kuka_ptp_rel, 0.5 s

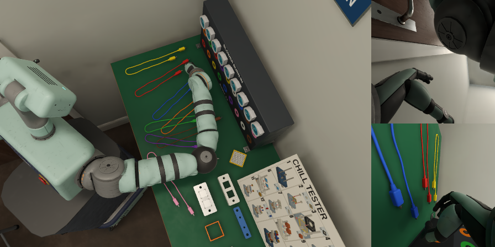R joints 78 60 -60 90 93 -42 -45, 677 -149 847, 65 -3 -76, 5 100 0, 16, tips 14 18 90, 14 58 92, 5 36 63. L joints -30 23 -18 144 0 79 27, 238 229 1002, 48 -50 72, -5 -83 -55, 81, tips 13 10 103, 18 -89 104, 3 -90 105. Torso joints 137. Base. Camera 187 -480 1875, 24 20 -95, 63 -78 0

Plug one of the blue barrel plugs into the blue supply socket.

R: PTP_REL {A1 -0.17, A2 -0.37, A3 -0.12, A4 -0.59, A5 0.18, A6 0.00, A7 -0.52}
R: GRIP(14.3)
R: SET_thumb({thumb_x -0.1, thumb_y 2.0, thumb_z -0.2})
R: SET_index({index_x -0.2, index_y 0.8, index_z 0.8})
R: SET_middle({middle_x 0.0, middle_y 0.0, middle_z -0.1})
